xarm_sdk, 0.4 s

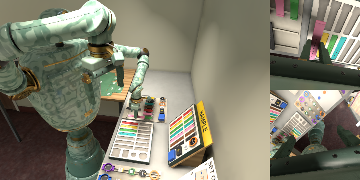R 463 -158 583, 3 0 -100, -10 -99 0, 110. L 297 259 96, 0 0 -100, 39 -92 0, 21. Base. Camera 790 -491 885, -46 70 -55, 83 55 -1
right.set_servo_cartesian([463.3, -157.5, 582.6, -179.8, -1.8, -6.0])
right.set_gripper_position(850)
left.set_servo_cartesian([296.8, 258.9, 96.4, -179.8, 0.2, 23.3])
left.set_gripper_position(161)
base.move(0.0, 0.0, 0.0)

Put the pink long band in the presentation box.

right.set_servo_cartesian([463.1, -157.6, 582.8, -179.7, -1.8, -6.0])
left.set_servo_cartesian([308.6, 164.7, 81.8, -179.9, 0.0, 23.3])
left.set_gripper_position(86)
